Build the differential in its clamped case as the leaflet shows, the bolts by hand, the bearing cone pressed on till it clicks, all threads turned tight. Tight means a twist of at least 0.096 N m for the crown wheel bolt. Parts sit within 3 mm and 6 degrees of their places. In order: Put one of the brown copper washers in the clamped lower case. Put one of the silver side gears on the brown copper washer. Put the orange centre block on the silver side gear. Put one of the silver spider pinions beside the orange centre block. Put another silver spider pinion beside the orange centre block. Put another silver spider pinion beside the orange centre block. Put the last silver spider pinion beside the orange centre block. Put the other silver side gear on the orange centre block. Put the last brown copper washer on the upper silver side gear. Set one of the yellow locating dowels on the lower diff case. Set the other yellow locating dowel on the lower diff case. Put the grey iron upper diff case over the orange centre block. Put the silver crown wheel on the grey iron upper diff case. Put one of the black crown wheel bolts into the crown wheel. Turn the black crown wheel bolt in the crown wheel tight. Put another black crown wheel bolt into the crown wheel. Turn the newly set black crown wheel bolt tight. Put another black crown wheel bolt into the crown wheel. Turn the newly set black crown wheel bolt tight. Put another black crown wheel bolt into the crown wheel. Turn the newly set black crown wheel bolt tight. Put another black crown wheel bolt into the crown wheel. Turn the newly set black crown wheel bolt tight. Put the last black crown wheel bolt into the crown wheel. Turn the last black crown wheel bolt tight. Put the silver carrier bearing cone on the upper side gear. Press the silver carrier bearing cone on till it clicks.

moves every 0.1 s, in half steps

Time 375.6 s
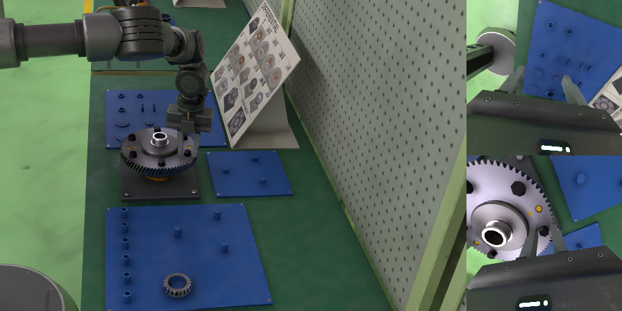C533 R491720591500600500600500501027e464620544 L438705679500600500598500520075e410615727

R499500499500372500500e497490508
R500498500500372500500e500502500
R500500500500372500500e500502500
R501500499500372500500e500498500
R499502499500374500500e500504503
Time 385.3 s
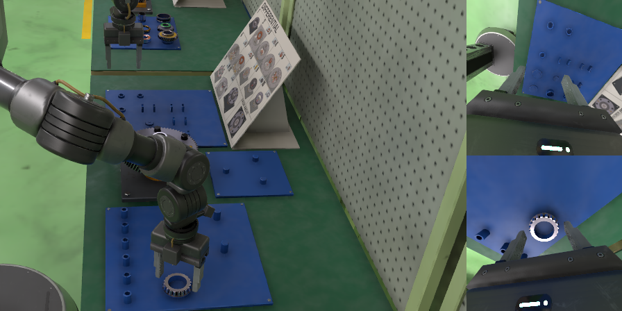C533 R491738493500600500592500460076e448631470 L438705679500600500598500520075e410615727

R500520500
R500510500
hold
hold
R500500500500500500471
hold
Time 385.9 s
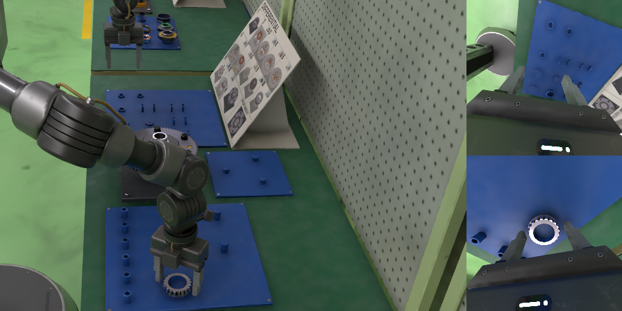C533 R492740493500600500592500460072e448633470 L438705678500600500598500520075e410615727

hold
hold
hold
hold
R500474500
R500444500
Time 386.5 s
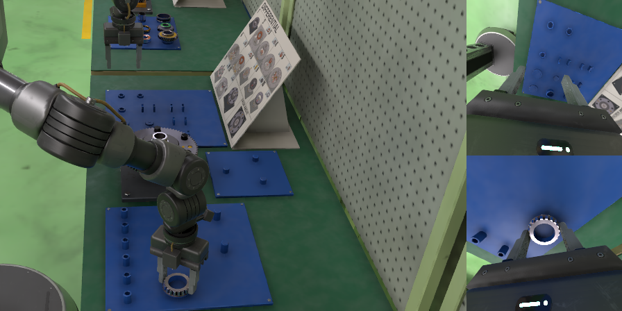C533 R491738493500600500592500460059e448632470 L438705678500600500598500520075e410615727

R500408503
R499382501
R499366501e484422488
R498370510
R492404551
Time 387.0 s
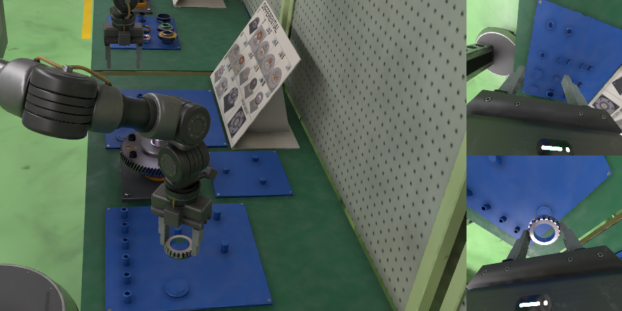C533 R491710494501600500592499460059e443615465 L438705678500600500598500520075e410615727

R482448594
R478478625
R477492633e545490565
R476498635e548490578
R474500636
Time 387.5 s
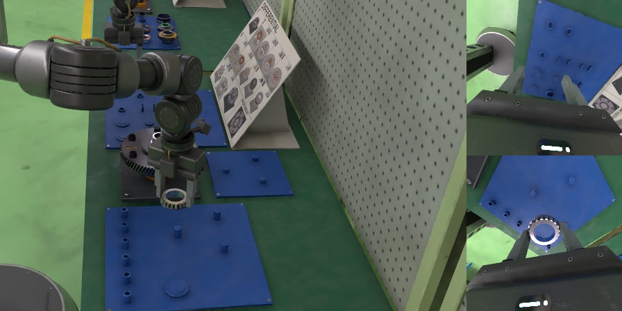C533 R486703523500600499592499460059e452611478 L438705679500600500598500520075e410615727

R473500634
R474500633
R474500633e538500605
R476498635e532496611
R476498635e525486620
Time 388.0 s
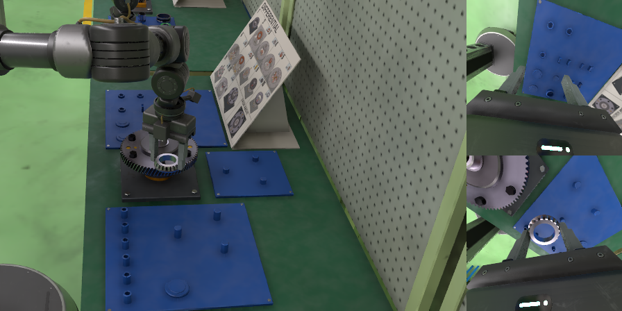C533 R480703557500600499592499460059e462611504 L438705678500600500598500520075e410615727

R474500633e516482625
R477498628e509490621
R477498618e502500611
R482498600
R484502581
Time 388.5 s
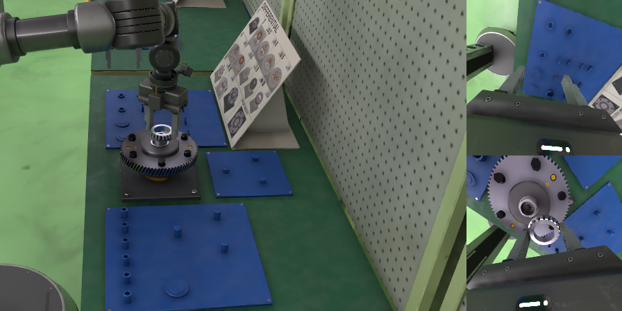C533 R474703588500600499592500460059e464609533 L438705679500600500598500520075e410615727

R488510559
R492520542
R497522521
R500520506
R499516499
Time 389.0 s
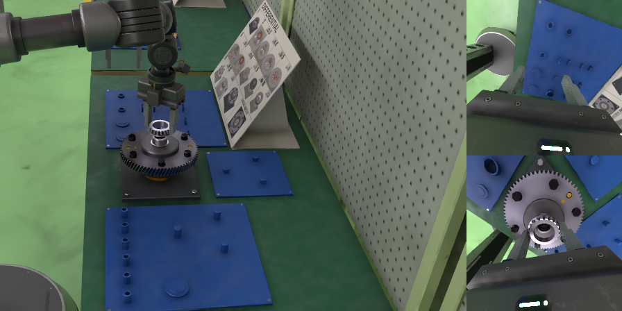C533 R472708598500600500592500460059e463614543 L438705679500600500598500520075e410615727

R499510499
R500506500
R500506500
hold
hold
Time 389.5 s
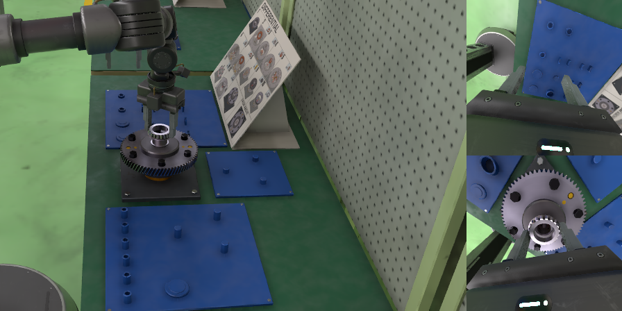C533 R472710598500600500592500460059e464615543 L438705679500600500598500520075e410615727

hold
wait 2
R500500500
R499502501
R499510501
R500520500
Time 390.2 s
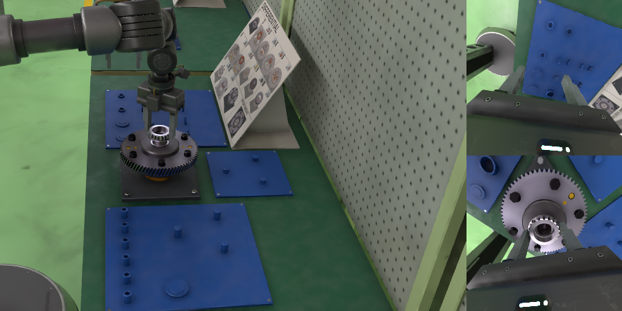C533 R472711598500600500592500460059e464616543 L438705679500600500598500520075e410615727

R500526500
R500524500
R500514500
hold
hold
R499500499500500500510
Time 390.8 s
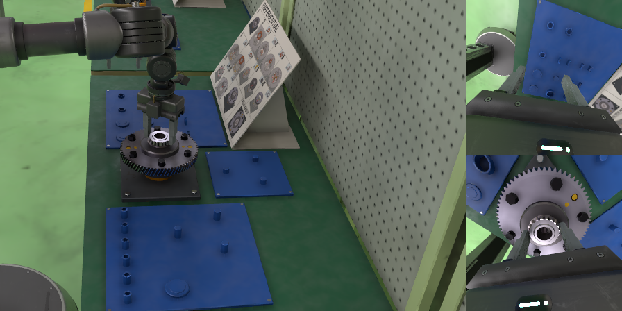C533 R472715598500600500592500460059e464619544 L438705679500600500598500520075e410615727

R499500499500500500507
hold
hold
R500498500
R501486499
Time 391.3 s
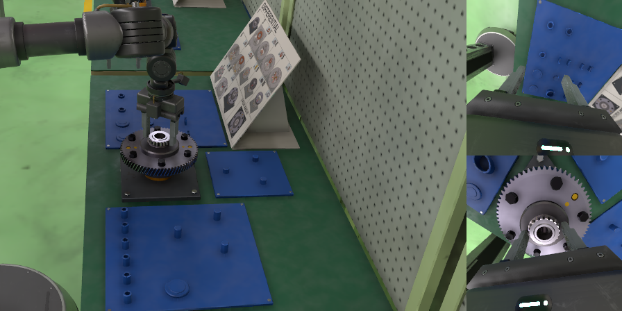C533 R472715598500600500592500460066e464619543 L438705679500600500598500520075e410615727

R501474499500500500477
R500478500
R500490500
hold
hold
R500504500
